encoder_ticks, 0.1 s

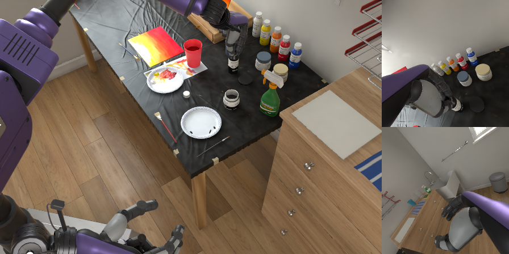R joints 47 22 -47 143 10 -97 132, 653 -14 355, 45 82 -35, 81 -54 -22, 73, tips 26 32 218, 41 131 220, 11 131 219, -17 70 115, -37 68 104. L joints -36 111 19 88 67 -63 93, 713 945 142, 0 -1 -100, -34 -94 1, 13, tips 25 -60 218, 42 -96 220, 11 -101 219, -18 -72 99, -38 -73 90. Torso joints 402. Camera 865 -407 1339, -17 58 -80, 97 22 -5
2579,2301,1517,3679,2163,941,3547,73,26,32,218,41,131,220,11,131,219,-17,70,115,-37,68,104,1638,3306,2265,3050,2814,1326,3103,13,25,-60,218,42,-96,220,11,-101,219,-18,-72,99,-38,-73,90,402

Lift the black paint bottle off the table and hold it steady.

2580,2296,1511,3673,2158,948,3542,73,26,32,218,41,131,220,11,131,219,-18,70,115,-37,68,104,1642,3307,2266,3050,2817,1322,3099,0,28,-74,213,40,-89,217,10,-97,216,-18,-75,98,-38,-74,89,402
